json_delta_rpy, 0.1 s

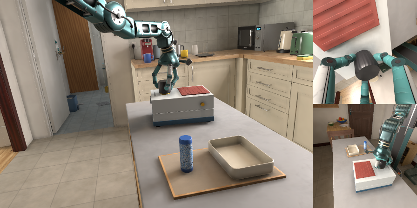R 629 57 957, -29 2 -96, -96 6 29, 50, tips 0 -33 151, 29 17 152, -29 17 152. Base. Camera -52 -644 1178, 63 72 -29, 73 -68 -8

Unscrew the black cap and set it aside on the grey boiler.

{"arm": {"grip": 0.25, "thumb": {"thumb_x": 0.0, "thumb_y": -9.1, "thumb_z": 3.0}, "index": {"index_x": 12.1, "index_y": 6.0, "index_z": 5.0}, "middle": {"middle_x": -12.1, "middle_y": 6.0, "middle_z": 5.0}}}
